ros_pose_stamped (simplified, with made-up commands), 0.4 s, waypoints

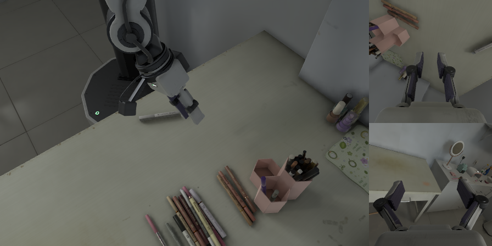R 564 -302 341, 91 41 -7, 40 -81 43, 96. L 554 361 129, 7 45 -89, -57 -71 -41, 27. Camera 894 414 607, -55 -11 -83, -16 99 -3
right_pose: {position: {x: 0.5642, y: -0.3022, z: 0.3414}, orientation: {x: 0.663, y: 0.311, z: 0.681, w: 0.008}}
right_gripper: {position: 0.0960}
left_pose: {position: {x: 0.5544, y: 0.3614, z: 0.1292}, orientation: {x: -0.925, y: 0.299, z: 0.035, w: 0.232}}
left_gripper: {position: 0.0267}

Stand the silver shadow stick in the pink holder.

right_pose: {position: {x: 0.5642, y: -0.3030, z: 0.3412}, orientation: {x: 0.662, y: 0.312, z: 0.682, w: 0.008}}
left_pose: {position: {x: 0.5083, y: 0.2757, z: 0.1011}, orientation: {x: -0.816, y: 0.491, z: 0.216, w: 0.215}}
